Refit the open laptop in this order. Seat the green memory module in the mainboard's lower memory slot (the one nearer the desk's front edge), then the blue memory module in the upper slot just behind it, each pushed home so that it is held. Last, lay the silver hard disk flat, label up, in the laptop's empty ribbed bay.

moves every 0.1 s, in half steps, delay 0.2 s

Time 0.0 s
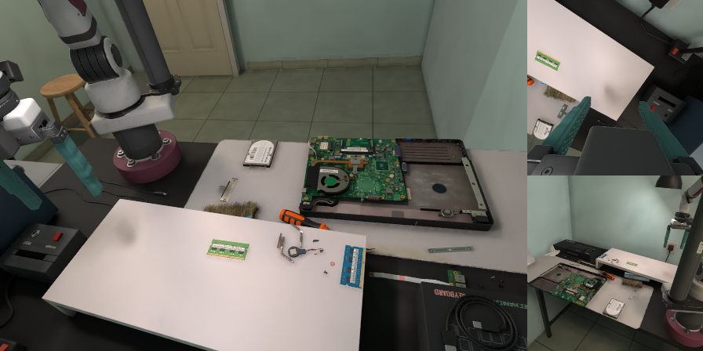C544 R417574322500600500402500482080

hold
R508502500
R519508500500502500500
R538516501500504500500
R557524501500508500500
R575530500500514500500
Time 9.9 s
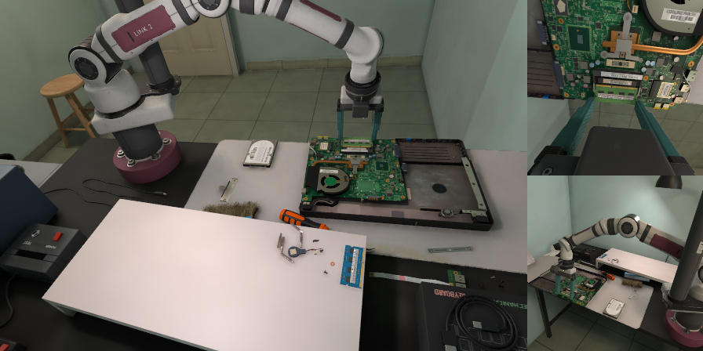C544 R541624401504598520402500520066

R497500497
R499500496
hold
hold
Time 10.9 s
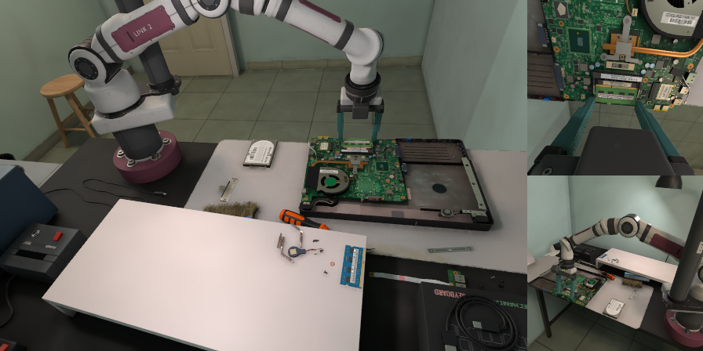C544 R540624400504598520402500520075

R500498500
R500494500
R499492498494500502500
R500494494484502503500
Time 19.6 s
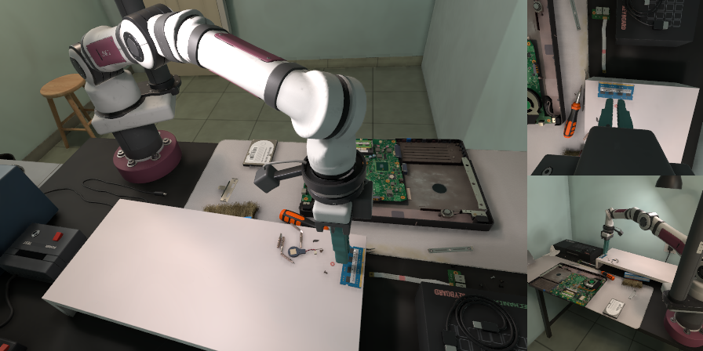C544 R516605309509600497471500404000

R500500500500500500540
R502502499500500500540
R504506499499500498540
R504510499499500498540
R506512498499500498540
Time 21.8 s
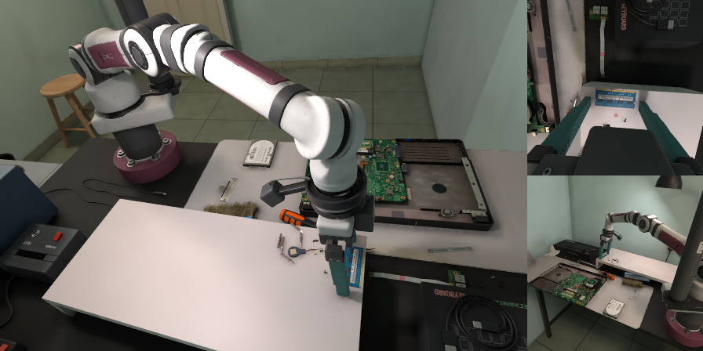C544 R517611309512599496470500405079

R500502500501500502460
R500502500500500500490
R500502500500500500490
R500496500500500500490
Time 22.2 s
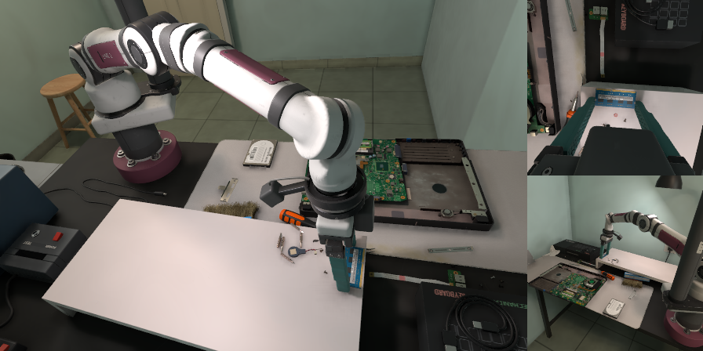C544 R517611309512599496470500405066

R501486502
R500472500
R498462501
R498466501
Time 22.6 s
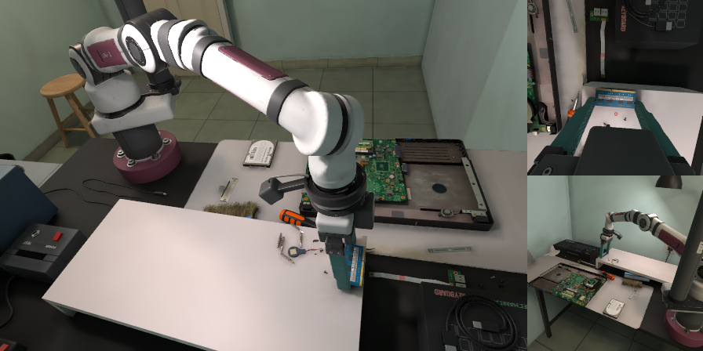C544 R517608309512599496470500405066

hold
hold
hold
R502490508
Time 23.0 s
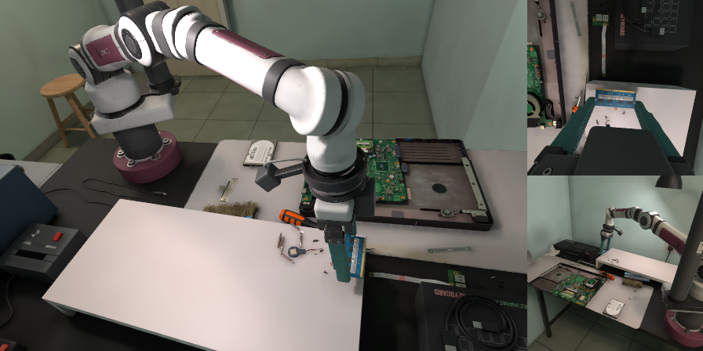C544 R517604309512599496470500405066

R506482519502504499500
R511484543504514501500
R517492568507522502500
R523498587507532502500
R526502597509542503500
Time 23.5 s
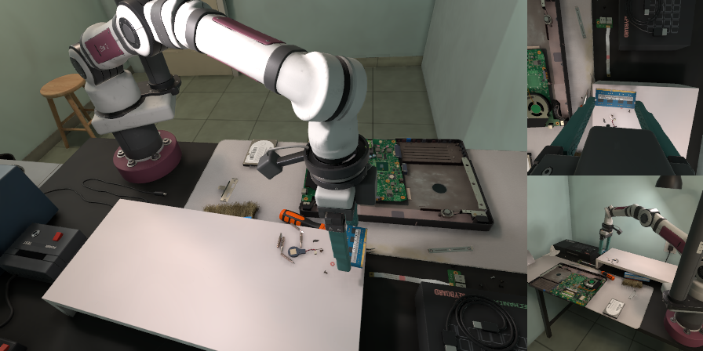C544 R519601315511599497464502407066

R526506603511548503500
R526506603513552502500
R526506603514556504500
R528506602514560506500
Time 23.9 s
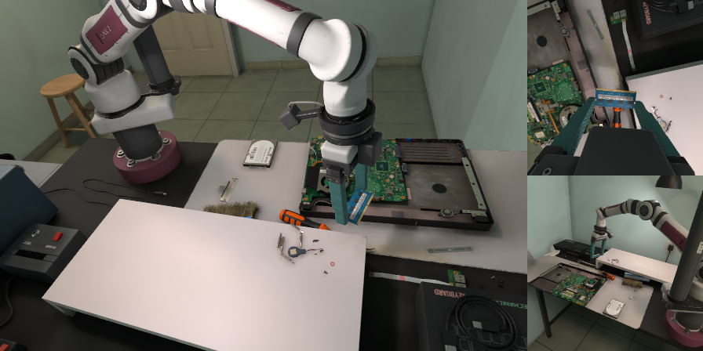C544 R524602336509600500437506423066

R528506602514560506500
R528506602513560507500
R528506602513560507500
R528506602511558507500
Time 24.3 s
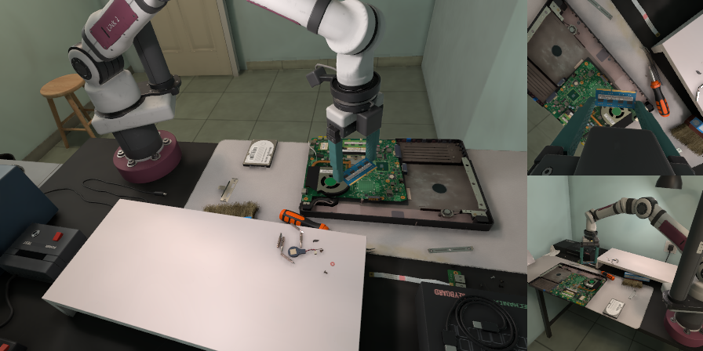C544 R529603358506600506410508457066

R525508601511554507500
R527512601511548507500
R526522597508542506500
R526534590506536506500
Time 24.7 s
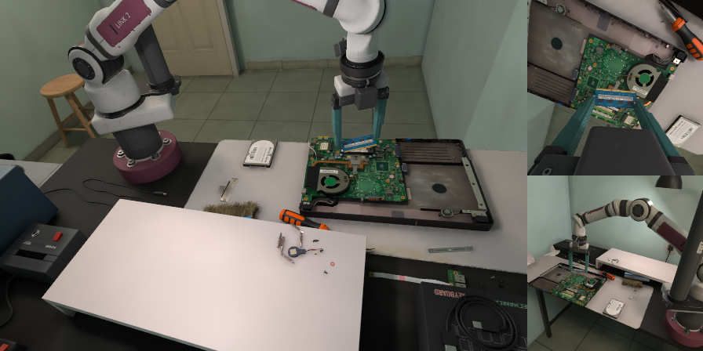C544 R535604379504599510400504498066

R519552567505524503500
R512562540504512501500
R505556517502504499500
R502540506
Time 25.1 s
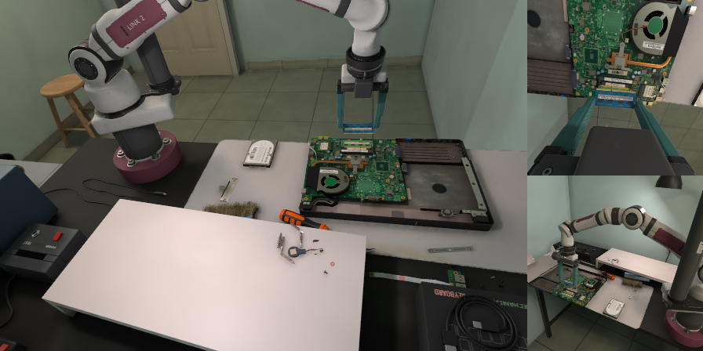C544 R539611395502599513402500519066

R500520500
hold
hold
hold
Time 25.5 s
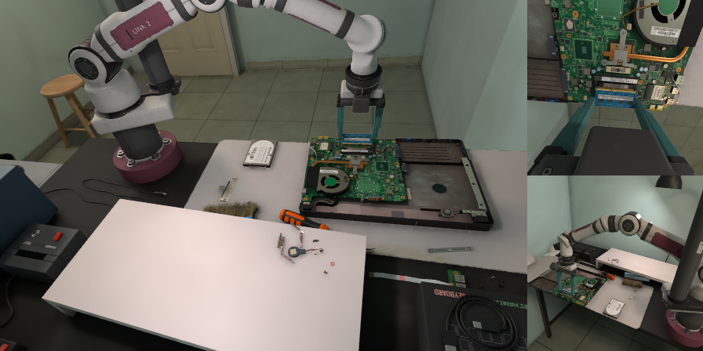C544 R539620398502599514402500521066

hold
R502502499499500498500
R503506497499502496500
R503510497498502494500
R501510496498502494500
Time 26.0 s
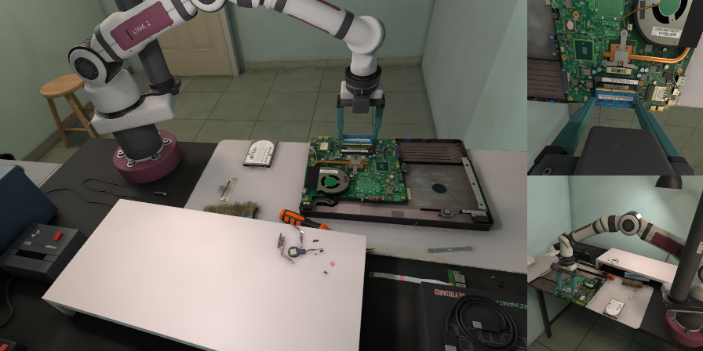C544 R540621397504599513402501521066

R499506496
R497502499
R497502499
R497502497501498504500
